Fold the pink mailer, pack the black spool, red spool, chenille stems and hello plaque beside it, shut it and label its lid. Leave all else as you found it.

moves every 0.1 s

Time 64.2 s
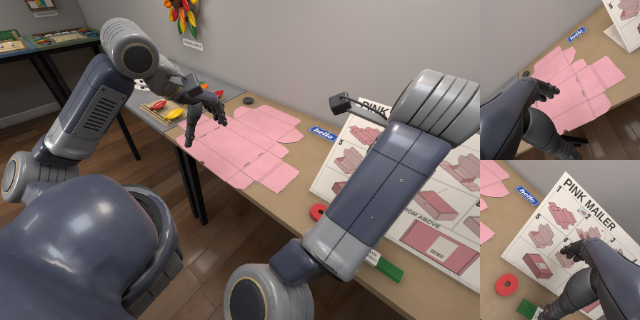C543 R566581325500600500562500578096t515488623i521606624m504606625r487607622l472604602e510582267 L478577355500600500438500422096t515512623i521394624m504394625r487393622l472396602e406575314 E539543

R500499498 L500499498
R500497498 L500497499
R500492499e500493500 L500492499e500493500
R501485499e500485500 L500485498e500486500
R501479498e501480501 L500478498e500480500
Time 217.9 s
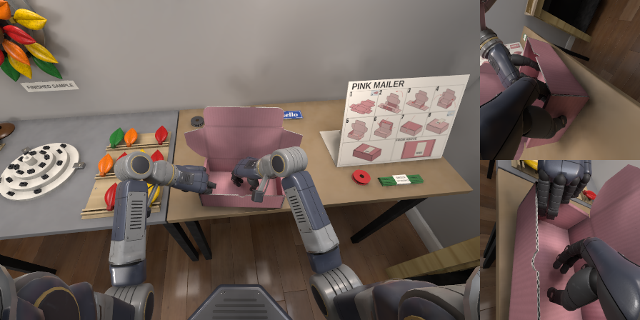C552 R503651340504600506414500552031t515524625i524569625m506569626r490540567l479539560e553633263 L467649336505591542401500513005t514454623i523433624m506435624r490457555l478458551e442635253 E500552

R493499502500504500500 L492499507500506500500
R495500501 L495500505500504500500
R498501501 L497499503
R502505506500497500500
R504509510500494500500 Lt498491497i501503500m500508497
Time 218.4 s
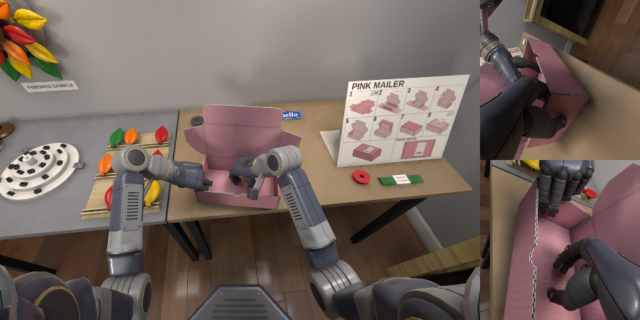C552 R502653343504600506414501551031t515524625i524569625m506569626r490540567l479539560e552633265 L464648338507591541402500518005t514454623i523433624m506435624r490457555l478458551e440634258 E500552

R504511508
R502513503501498500500 L501500499500501500500
R501514499 Lt498489496i500504499m499509496
R502517498 L500497499501500500500t499486494i499504499m499509496
R502517498i500502501 Lt500484493i499505499m499510496
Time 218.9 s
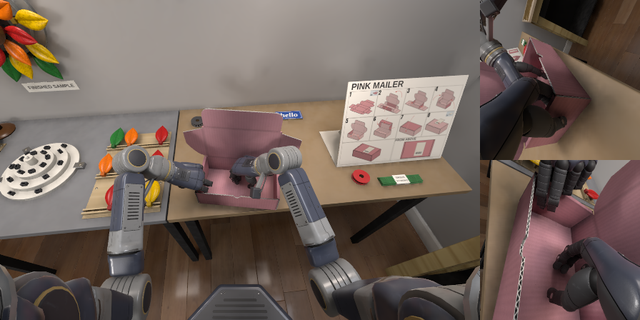C551 R502656346503600508413499549031t515523624i524568625m506569626r490540567l479539560e552633266 L464649339507591542402500518005t513455624i524434625m506436624r490457555l478458551e440634259 E500552

Rt500501500 Lt501483492m500510495
Ri500503501 Lt501483492i499506498m500511495
Ri500504501
Lt500487495i500505499m500509497
Rt500502500i500505501 Lt500496499i500501500m500503499
Lt500501500i500499500m500499500
Rt500502500i500506501 Lt500502500i500498500m499498500
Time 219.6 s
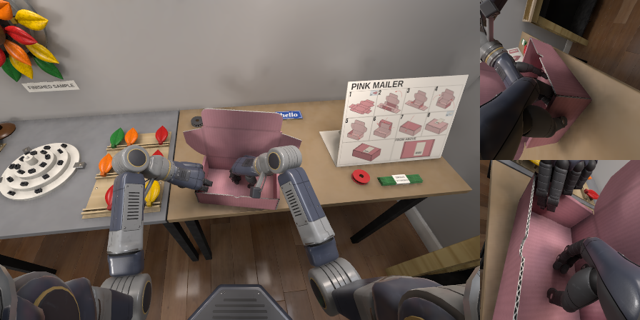C551 R502656346503600507413499549031t515523624i524568625m506569626r490540567l479539560e552633267 L464649339507591542402500518007t513456624i524433625m507435625r490457555l478458551e440634259 E500552

Rt500502500 Lt500503499i500496500m500497499
Ri500506501 Lt500503499i500495500m500496499
Rt501502501 Lt500520500i500488500m500488500r500502504l500501504
Ri500506502 Lt501527501i500482500m500482501r500501503l500501503
Li500487500m500487501r500502507l501502506
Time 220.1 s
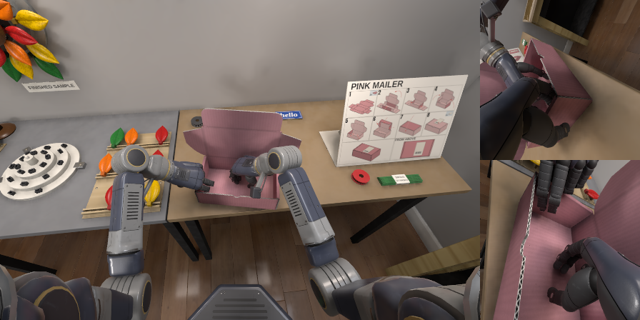C551 R502656346503600507413499549031t515524624i524569625m506569626r490540567l479539560e552633267 L464648339507590542402500518027t513468624i524424625m506426624r490458557l478459552e439634259 E500552

Ri500506502 L501501501t501513500i500496500m500495500r500501504l500500503
Lt501505500i500503500m500502500l500500503
Ri500507501 Li500505500r500500502l500500502
Li500504500r500500502
Ri500508501 Lr500500502
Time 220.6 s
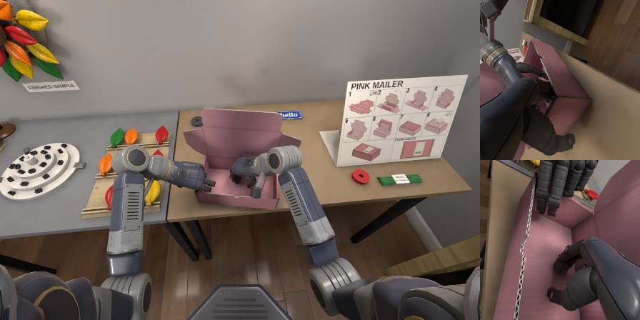C551 R502655346503600507413499548030t515524625i523569625m506569626r490540567l479539560e552633267 L465648339507590542402500518052t515486624i524419625m506419625r490459564l478460558e439634259 E500552

Rt501501500 Lr500500502l501500501
Lr500500502
L500498501l501500501
L500487499
L499474497l500501501
Ri500508502 L500466496499499499500
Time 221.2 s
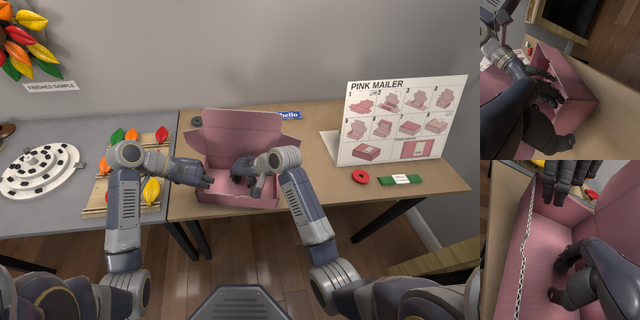C551 R502655346503600507412499548030t515524624i523569625m506569626r490540567l479539560e552633267 L464640337507590542402500518052t515486624i524420625m506419625r490460566l479461560e439633261 E500552

L501464496498497498500
Rt502501500i501509502 L503468497496492496500
L505474497495487494500
L506480498494485492500
L506483499494485492500
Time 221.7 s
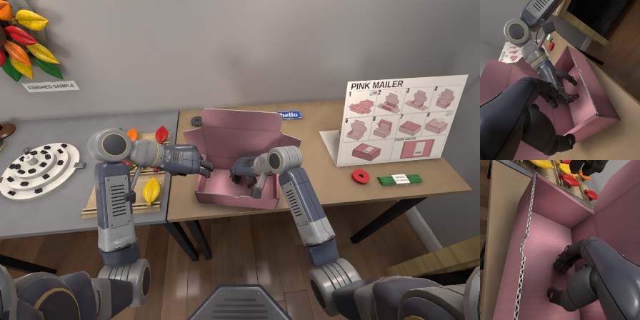C551 R502655346503600508412499548030t515524624i524569625m506569626r490540567l479539560e552633267 L467625335509593536401511497052t515486624i524420625m506419625r490460566l478461560e437632266 E500552

L506484499494485492500
Ri500510501 L506484499494484492500
L506484499494485492500
L506483499494485492500
Ri500510502 L506481500495485491500
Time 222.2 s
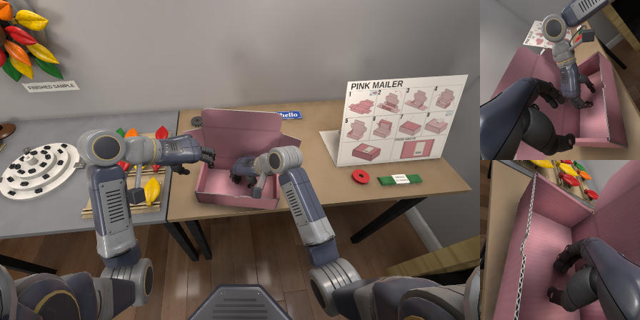C551 R502656346503600507412499548030t515524624i524570625m506569626r490540567l479539560e552633267 L470615333514595529409524467052t515486624i524420625m506419625r490460566l478461560e439632266 E500552

Rt501500501 L506480501496485490500
L507478502497486489500
L507476504499487488500
L507474506501487488500
L507473508502487488500
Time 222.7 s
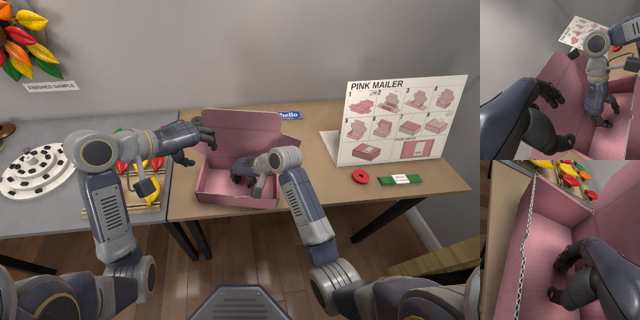C551 R502655346503600507412499548030t515524624i524569625m506569626r490540567l479539560e552633267 L474603335525591532425539446052t515486624i524420625m506419625r490460566l478461560e440632268 E500552

L507473511503488487500
Ri501511502 L508473516504489487500
Rt502499500i501511501 L508476526504489489500
L508480535504490492500
L507487540504492494500
